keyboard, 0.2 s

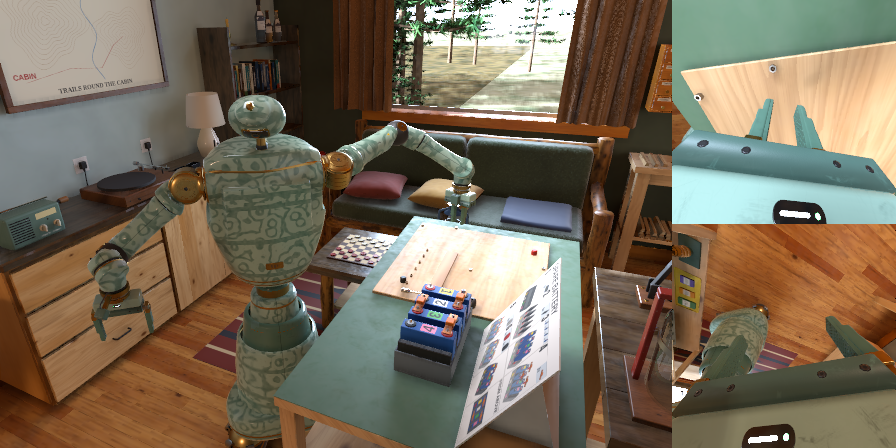R -580 753 986, -3 100 9, -97 0 -25, 110. L 469 729 1627, -1 100 -2, 69 -1 -72, 30. Base. Camera 802, -1 41 91, 100 2 0

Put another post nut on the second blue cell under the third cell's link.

L> d7 f12 w30 q8
